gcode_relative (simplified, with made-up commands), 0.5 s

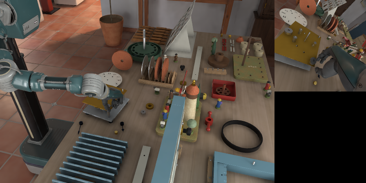R 624 -249 899, 0 0 -100, 37 93 0, 19, tips 15 30 124, 24 64 126, 6 63 125, -10 40 66, -22 39 59. Base. Camera 953 -994 1622, -21 76 -62, 97 25 -2

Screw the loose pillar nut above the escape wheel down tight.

G91 G1 X1.6 Y2.0 Z-1.4 A0.0 B0.0 C0.0 S18.5
